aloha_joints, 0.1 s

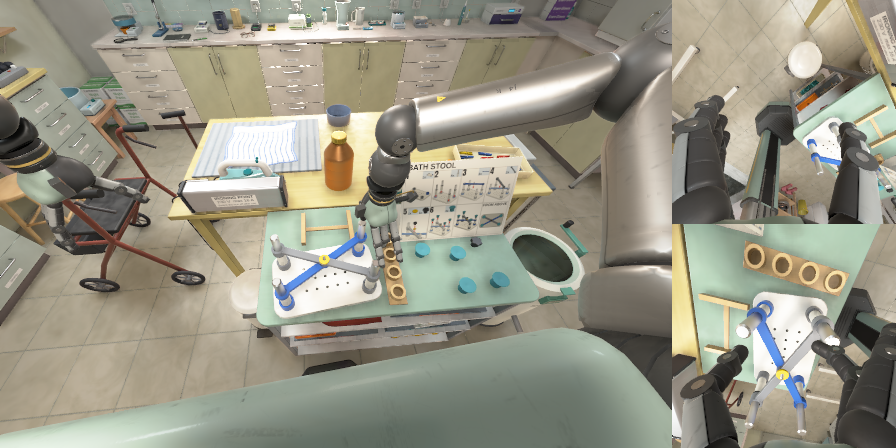R joints 110 36 -117 119 -69 3 -22, 468 -166 244, 6 -1 -100, -97 -22 -6, 74, tips 0 -52 145, 23 102 129, 0 40 147, -23 98 133. L joints 136 55 -137 96 -81 24 -107, 516 429 365, -1 0 -100, 65 -76 -1, 126, tips 0 76 145, 23 -74 147, 0 -74 147, -23 -74 147. Torso joints 846. Base. Camera 128 -11 763, 59 -10 -80, -16 -99 0
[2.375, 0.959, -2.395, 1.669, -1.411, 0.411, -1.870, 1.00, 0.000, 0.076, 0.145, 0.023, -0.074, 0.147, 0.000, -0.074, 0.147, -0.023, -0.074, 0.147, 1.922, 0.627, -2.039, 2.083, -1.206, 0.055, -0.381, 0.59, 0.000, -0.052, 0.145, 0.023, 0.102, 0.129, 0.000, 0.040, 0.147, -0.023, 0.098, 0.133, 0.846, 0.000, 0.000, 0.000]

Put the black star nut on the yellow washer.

[2.374, 0.958, -2.395, 1.669, -1.411, 0.411, -1.870, 1.00, 0.000, 0.076, 0.145, 0.023, -0.074, 0.147, 0.000, -0.074, 0.147, -0.023, -0.074, 0.147, 1.946, 0.751, -2.101, 2.105, -1.198, 0.010, -0.616, 0.49, 0.000, -0.043, 0.145, 0.023, 0.102, 0.130, 0.000, 0.035, 0.147, -0.023, 0.102, 0.129, 0.846, 0.000, 0.000, 0.000]
